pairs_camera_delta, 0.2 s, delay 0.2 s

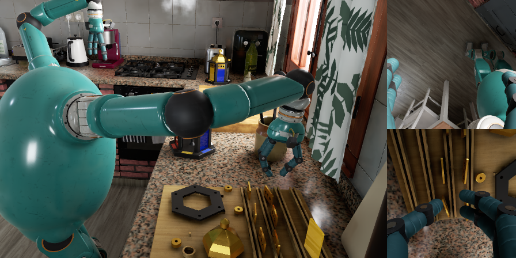R 218 108 833, -11 91 41, -99 -12 0, 20, tips 0 -19 145, 12 18 146, -12 18 146. L -408 -322 1358, -3 92 39, 58 34 -74, 126, tips 0 75 145, 12 -74 147, -12 -74 147. Base. Camera 580, 3 -92 -40

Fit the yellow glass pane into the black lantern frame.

R: position x=+49 y=+56 z=-86 rotation rx=-0.1 ry=-8.7 rz=-4.0 grip=+1 thumb thumb_x=+0 thumb_y=+1 thumb_z=+0 index index_x=+0 index_y=+0 index_z=+0 middle middle_x=+0 middle_y=-1 middle_z=+0 | base forward=+0 left=+0 turn_left=+0.0
